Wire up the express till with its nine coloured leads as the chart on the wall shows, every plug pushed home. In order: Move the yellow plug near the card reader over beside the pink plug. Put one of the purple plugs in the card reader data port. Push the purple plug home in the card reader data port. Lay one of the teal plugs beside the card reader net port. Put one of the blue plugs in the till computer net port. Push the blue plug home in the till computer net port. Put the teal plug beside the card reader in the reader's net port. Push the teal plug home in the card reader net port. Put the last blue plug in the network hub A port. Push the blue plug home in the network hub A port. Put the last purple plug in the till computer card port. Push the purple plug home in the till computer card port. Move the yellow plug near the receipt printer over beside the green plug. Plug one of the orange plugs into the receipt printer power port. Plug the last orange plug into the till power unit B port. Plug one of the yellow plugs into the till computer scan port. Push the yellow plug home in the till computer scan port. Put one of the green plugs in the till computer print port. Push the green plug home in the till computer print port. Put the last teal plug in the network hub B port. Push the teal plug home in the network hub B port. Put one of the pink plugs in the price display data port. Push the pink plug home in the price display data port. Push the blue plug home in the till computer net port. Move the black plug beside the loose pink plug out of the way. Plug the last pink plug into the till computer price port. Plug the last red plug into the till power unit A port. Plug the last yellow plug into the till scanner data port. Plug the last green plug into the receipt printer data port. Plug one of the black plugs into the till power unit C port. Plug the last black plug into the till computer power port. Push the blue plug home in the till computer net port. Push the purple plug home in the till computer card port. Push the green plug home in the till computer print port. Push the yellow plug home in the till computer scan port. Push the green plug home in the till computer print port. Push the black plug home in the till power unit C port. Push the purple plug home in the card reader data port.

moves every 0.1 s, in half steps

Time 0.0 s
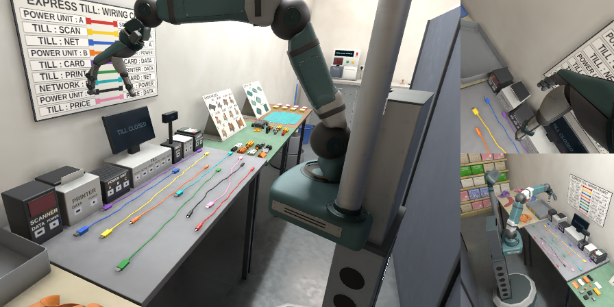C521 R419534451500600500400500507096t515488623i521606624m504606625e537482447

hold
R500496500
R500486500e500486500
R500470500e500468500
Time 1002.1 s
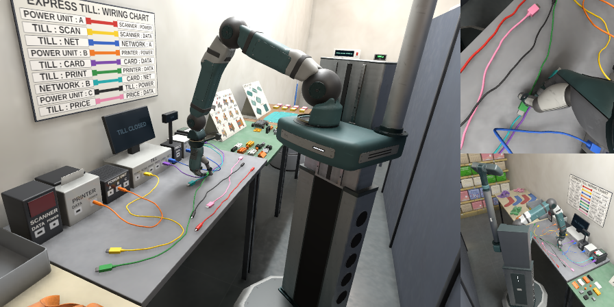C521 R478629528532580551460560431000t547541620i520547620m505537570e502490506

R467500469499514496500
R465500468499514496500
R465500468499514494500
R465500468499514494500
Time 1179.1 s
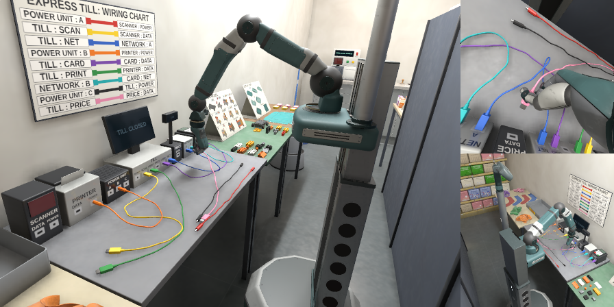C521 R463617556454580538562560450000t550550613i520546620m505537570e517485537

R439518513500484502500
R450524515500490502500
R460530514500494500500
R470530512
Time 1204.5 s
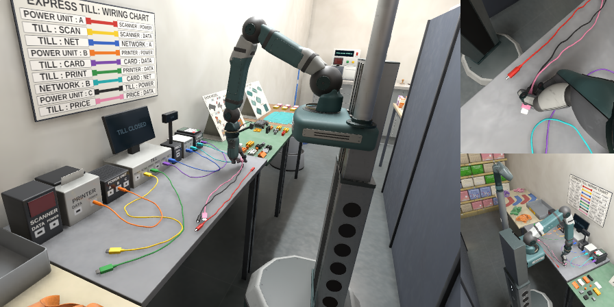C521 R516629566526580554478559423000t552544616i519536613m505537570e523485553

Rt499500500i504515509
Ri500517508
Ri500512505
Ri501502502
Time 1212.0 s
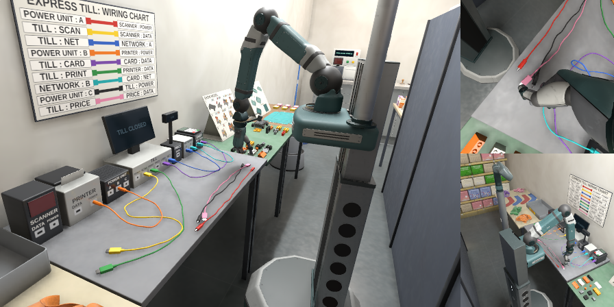C521 R523620577529580553461560430000t555551613i520546620m505537570e534475558

hold
hold
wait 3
Ri501508505
hold
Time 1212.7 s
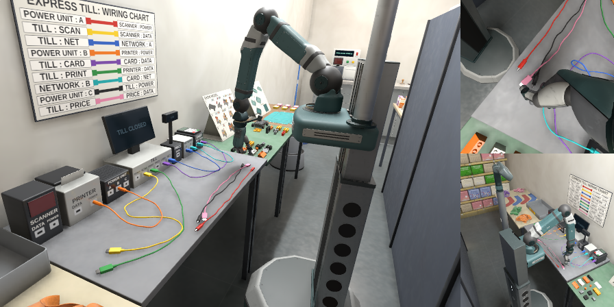C521 R523620577529580553461560430000t554553613i521550623m505537570e534475558

Ri501507504
hold
hold
hold
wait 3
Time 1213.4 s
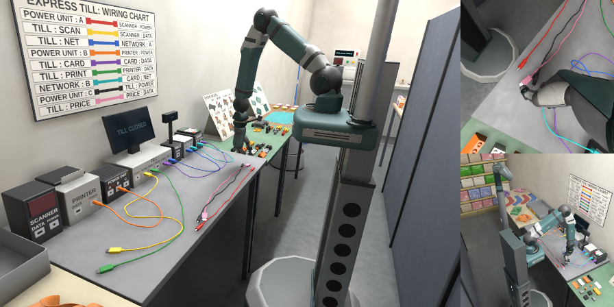C521 R523620577529580553461560430000t554553613i521554625m505537570e534475558

R505516488
R509534477500498500500
R509540477
R506536484500498500500
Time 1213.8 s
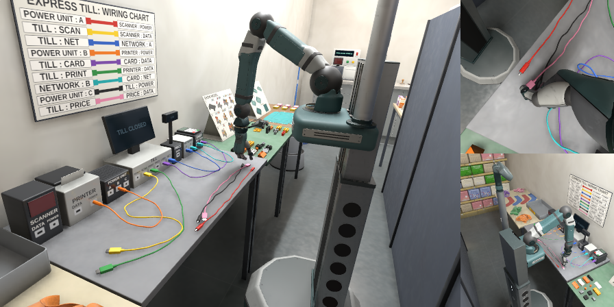C521 R524626573529580553462560430000t554553613i521554625m505537570e530479559

R504530493500498500500
R501524496
R494514491
R490506484
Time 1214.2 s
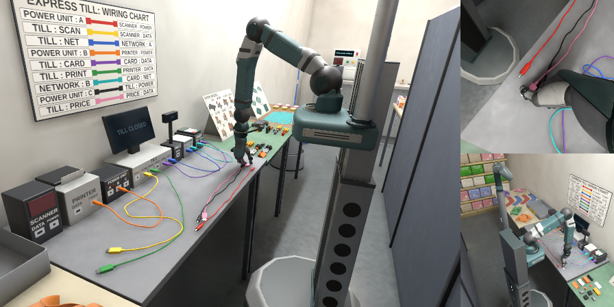C521 R524630572528580553462560430000t554553613i521554625m505537570e527484559

R486502477
R484500471
R482500469
R480500470
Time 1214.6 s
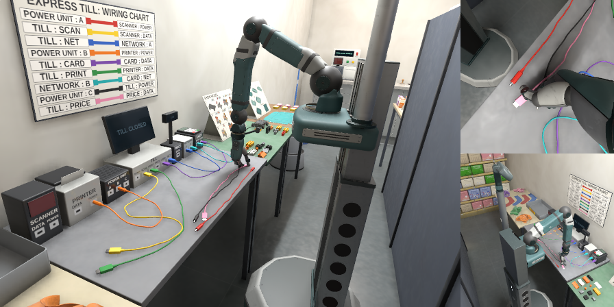C521 R520631565528580553462560430000t554553613i521554625m505537570e524484554

R477500475
R472500480
R467500490
R465500499
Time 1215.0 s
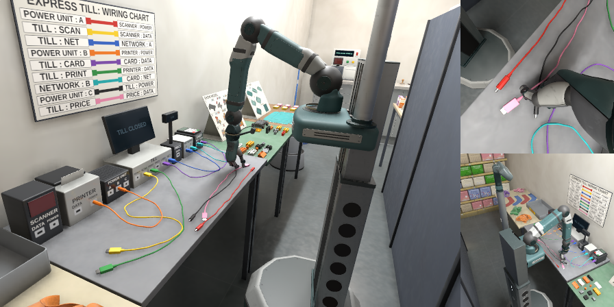C521 R514631562528580553462560430000t554553613i521554625m505537570e522485550

R464500505
R467500506
R470498505i499501501
R476494504
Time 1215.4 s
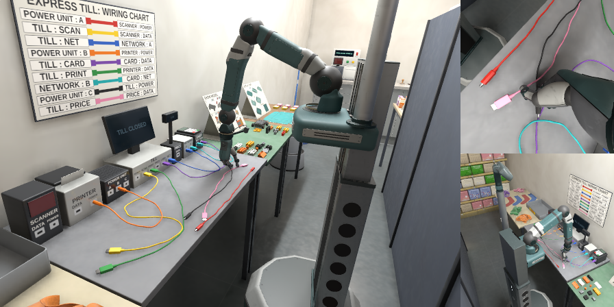C521 R507630563528580553462560430000t554553613i521555626m505537570e520486549

R488480503
R496464501
R500456500i501499499
R500458500
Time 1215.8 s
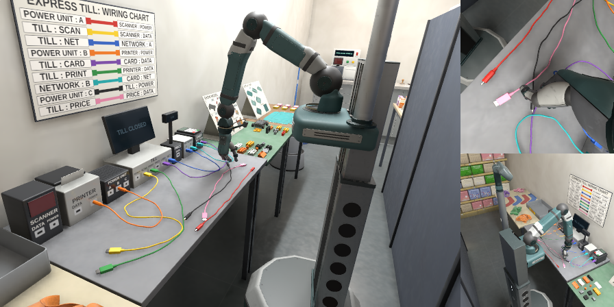C521 R506624563528580553462560430000t554553613i521554626m505537570e523481547

R502474501
hold
R500500500
hold
R502498500500502500500
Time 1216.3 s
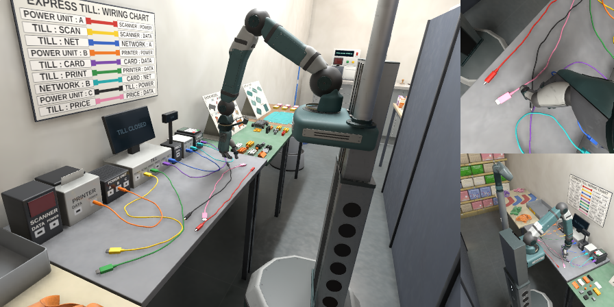C521 R506621563528580553462560430000t554553613i521554625m505537570e525478546

R518496500500510500500
R537496499500518498500
R545496499500520498500
R541494498500518500500
